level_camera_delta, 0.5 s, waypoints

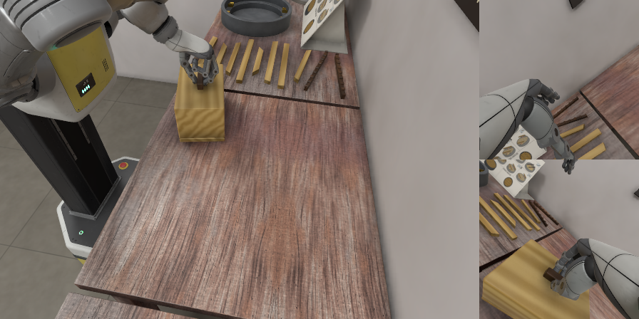R -94 467 694, 4 100 0, 100 -4 8, 11, tips 16 37 134, 25 65 135, 6 64 135, -11 46 60. L 138 302 896, 3 100 -1, -98 3 22, 104, tips 9 10 133, 25 -112 135, 6 -113 135, -11 -113 131. Camera 608, 2 76 65, 100 -3 0

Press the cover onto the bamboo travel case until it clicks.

R500518499500500500489t503526489i499488495m500487494r500500500 L500500500
